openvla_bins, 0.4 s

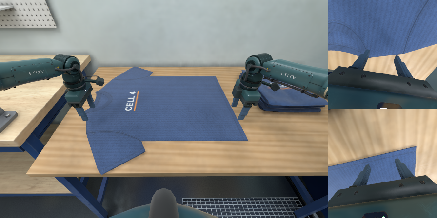R 311 6 637, 0 74 67, 0 67 -74, 70. L -317 9 637, 1 75 67, 0 67 -75, 70. Base. Head 0 42. Camera 1290, 0 -74 -67

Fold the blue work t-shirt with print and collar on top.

123 142 138 128 128 128 162 131 142 137 128 128 128 162 128 128 128 128 128
